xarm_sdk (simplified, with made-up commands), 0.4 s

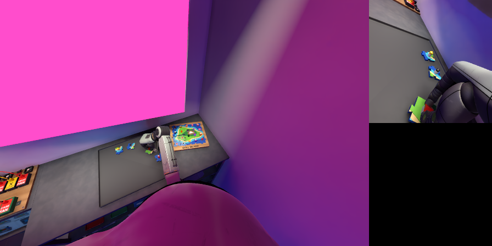R 513 334 51, 0 4 -100, 13 99 4, 2, tips 19 39 149, 22 68 151, 8 52 78, -13 50 70. Base. Head 9 50. Camera 107 12 868, 64 10 -76, 15 -99 0
arm.set_servo_cartesian([513.2, 334.1, 51.4, 177.6, -0.2, 172.3])
arm.set_gripper_position(12)
arm.move_thumb(19.2, 39.2, 148.8)
arm.move_index(21.6, 68.0, 150.5)
arm.move_middle(8.3, 51.9, 78.4)
arm.move_ring(-13.5, 49.7, 69.9)
base.move(0.0, 0.0, 0.0)
head.move(8.6, 49.7)

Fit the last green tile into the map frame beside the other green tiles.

arm.set_servo_cartesian([513.1, 334.1, 89.4, 177.6, -0.3, 172.4])
arm.set_gripper_position(0)
arm.move_thumb(20.4, 50.4, 145.0)
arm.move_index(23.5, 55.7, 146.5)
arm.move_middle(8.3, 53.8, 75.2)
arm.move_ring(-13.5, 50.5, 67.9)
